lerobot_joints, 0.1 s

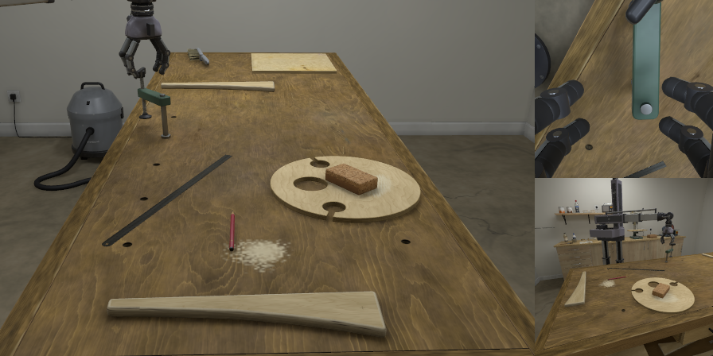R joints -93 152 154 2 -89 13, -3 786 194, -4 1 -100, 17 99 0, 61, tips 18 -39 147, 18 38 147, -18 38 147, -18 -38 147. Torso joints 960. Camera 1294 -128 559, -62 67 -41, 73 68 1
{"j1.pos": -93.2, "j2.pos": 151.8, "j3.pos": 153.7, "j4.pos": 2.1, "j5.pos": -89.4, "j6.pos": 12.8, "grip.pos": 49, "thumb_x.pos": 18.1, "thumb_y.pos": -39.1, "thumb_z.pos": 146.5, "index_x.pos": 18.4, "index_y.pos": 38.3, "index_z.pos": 147.0, "middle_x.pos": -18.4, "middle_y.pos": 38.2, "middle_z.pos": 146.8, "ring_x.pos": -18.4, "ring_y.pos": -38.5, "ring_z.pos": 147.1, "t1.pos": 960.1}

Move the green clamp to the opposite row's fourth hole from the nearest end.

{"j1.pos": -92.8, "j2.pos": 127.9, "j3.pos": 129.7, "j4.pos": 1.2, "j5.pos": -89.6, "j6.pos": 12.4, "grip.pos": 67, "thumb_x.pos": 18.1, "thumb_y.pos": -50.7, "thumb_z.pos": 146.5, "index_x.pos": 18.4, "index_y.pos": 50.3, "index_z.pos": 147.0, "middle_x.pos": -18.4, "middle_y.pos": 50.3, "middle_z.pos": 146.8, "ring_x.pos": -18.4, "ring_y.pos": -49.3, "ring_z.pos": 147.0, "t1.pos": 960.2}
